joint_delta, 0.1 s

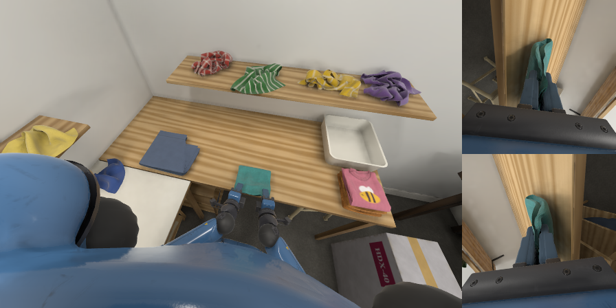R joints -43 -28 118 -49 -45 -29, 410 -73 850, 89 9 -46, -46 0 -89, 9. L joints -47 -25 117 -51 -50 -26, 411 51 850, 88 -9 -46, 46 0 89, 10. Torso joints 661. Base. Camera 100 18 1576, 56 14 -82, 24 -97 0

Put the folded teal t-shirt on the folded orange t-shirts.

R529518559618436371497 L530515557603449385498
